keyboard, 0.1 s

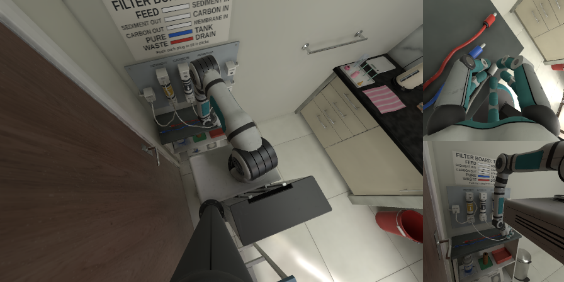R 104 979 564, 59 71 38, 34 21 -92, 29, tips 0 -23 147, 21 -7 146, 13 18 146, -13 18 147, -21 -7 146. Base. Camera 1013, 0 93 36, 100 0 0

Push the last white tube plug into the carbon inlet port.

> f2
